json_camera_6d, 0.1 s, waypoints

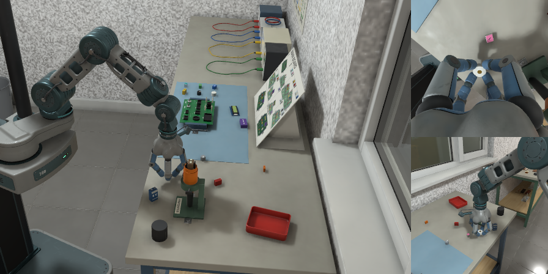R -131 125 1634, -4 83 56, 5 56 -83, 23, tips 0 -21 157, 21 0 157, 0 21 157, -21 0 157. Camera 1059, 4 -83 -56
{"arm": {"position": [-0.131, 0.125, 1.634], "rotation": [0.998, 0.009, 0.064, 0.049, 0.558, -0.828], "gripper": 0.023, "thumb": [0.000, -0.021, 0.157], "index": [0.021, 0.000, 0.157], "middle": [0.000, 0.021, 0.157], "ring": [-0.021, 0.000, 0.157]}}

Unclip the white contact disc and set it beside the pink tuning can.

{"arm": {"position": [-0.133, 0.146, 1.648], "rotation": [0.998, 0.057, -0.016, -0.045, 0.557, -0.829], "gripper": 0.009, "thumb": [0.000, -0.002, 0.147], "index": [-0.006, 0.000, 0.141], "middle": [0.000, -0.007, 0.140], "ring": [0.007, 0.000, 0.140]}}
